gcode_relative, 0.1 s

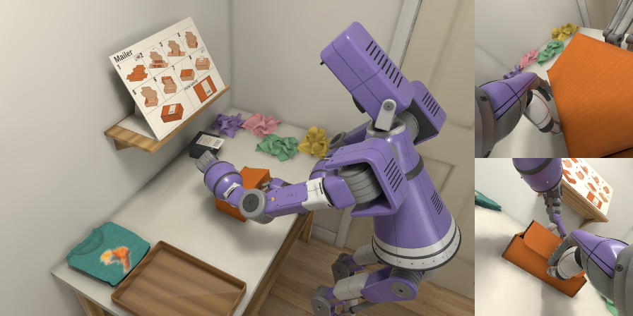R 409 78 842, 57 5 -82, 82 7 57, 4, tips 15 37 124, 21 56 125, 4 57 126, -13 57 122. L 578 101 833, 0 -3 -100, -14 99 -3, 60, tips 15 -9 124, 21 -84 125, 4 -84 126, -12 -85 122. Base. Camera -99 953 1875, 46 -62 -64, -80 -60 1

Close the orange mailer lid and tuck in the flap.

T1 G91 G1 X2.2 Y0.1 Z4.0 A0.0 B0.0 C0.0 S6.6
T2 G91 G1 X0.0 Y0.0 Z0.0 A0.0 B0.0 C0.0 S60.5
